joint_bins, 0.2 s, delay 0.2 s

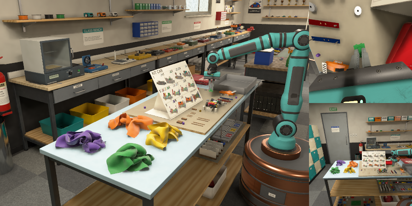R joints 22 -6 115 0 71 87, 543 -197 75, -1 0 -100, 95 -33 0, 9. Base. Camera 1181 1577 618, -12 -93 -33, -99 13 0

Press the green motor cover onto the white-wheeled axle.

109 127 127 127 129 88 0 128 128 128
